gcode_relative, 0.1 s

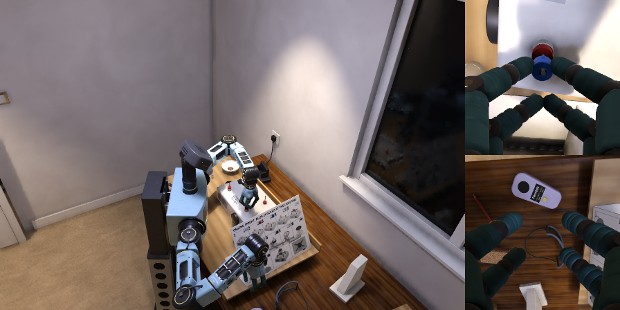R 329 -364 341, 0 -1 -100, -46 89 -1, 32, tips 19 -24 131, 19 24 131, -19 24 131, -19 -24 131. L 339 180 229, 0 0 -100, 76 65 0, 12, tips 19 14 131, 19 -14 131, -19 -6 128, -19 8 128. Base. Camera 213 -1211 1607, 2 80 -60, 100 0 3

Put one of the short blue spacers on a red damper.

T1 G91 G1 X0.0 Y0.0 Z0.0 A0.0 B0.0 C0.0 S32.2
T2 G91 G1 X0.0 Y0.0 Z-2.2 A0.0 B0.0 C0.0 S0.5
